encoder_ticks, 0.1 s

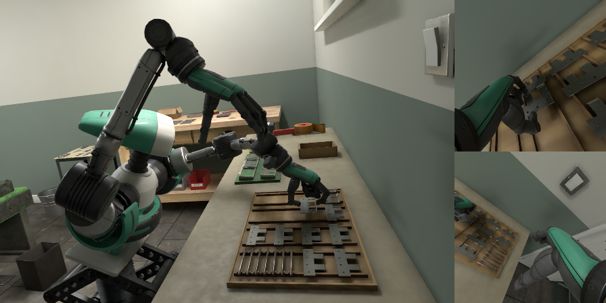R joints 159 49 -79 65 -92 109 -164, 554 -351 1174, -1 0 -100, 100 0 -1, 96, tips 15 -12 123, 21 106 124, 4 106 125, -13 107 122, -28 104 102. L joints 127 8 -85 70 65 -82 63, 693 -60 886, 4 -1 -100, -100 0 -4, 25, tips 17 -18 107, 17 -74 107, 6 -44 68, -10 -40 60, -21 -40 55. Torso joints 61. Base. Camera 685 -961 1304, -22 94 -25, 97 20 -13
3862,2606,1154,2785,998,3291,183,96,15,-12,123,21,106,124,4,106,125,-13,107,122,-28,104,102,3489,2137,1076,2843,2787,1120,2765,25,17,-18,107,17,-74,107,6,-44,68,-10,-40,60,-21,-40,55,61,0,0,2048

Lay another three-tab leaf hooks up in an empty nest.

3866,2603,1155,2782,998,3293,182,96,15,-12,123,21,106,124,4,106,125,-13,107,122,-28,104,102,3511,2215,1078,2918,2813,1109,2760,11,17,-22,105,17,-70,106,6,-44,66,-10,-41,59,-21,-41,53,60,0,0,2048
